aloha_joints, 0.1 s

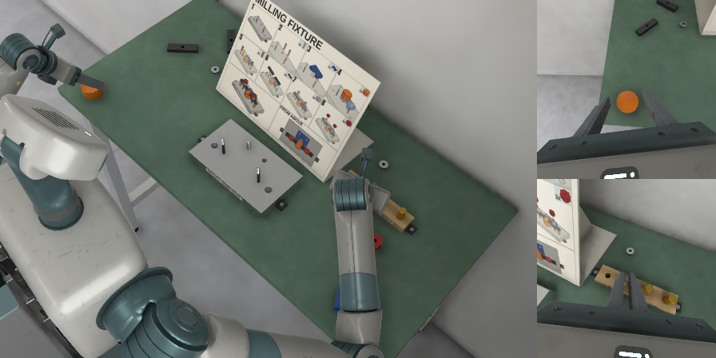R joints 42 27 -42 111 -148 84 29, 698 -112 893, 60 25 -76, 39 -92 0, 11. L joints -29 36 58 137 -125 96 11, 331 602 911, 54 17 -83, 30 -95 1, 77. Torso joints 707. Camera 3 -549 2124, 35 41 -84, 78 -63 2
[-0.514, 0.624, 1.017, 2.384, -2.185, 1.668, 0.191, 0.60, 0.729, 0.471, -0.740, 1.936, -2.577, 1.462, 0.500, 0.08, 0.707]

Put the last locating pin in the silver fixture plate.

[-0.514, 0.623, 1.016, 2.384, -2.186, 1.668, 0.191, 0.60, 0.765, 0.467, -0.728, 1.958, -2.551, 1.513, 0.511, 0.00, 0.707]
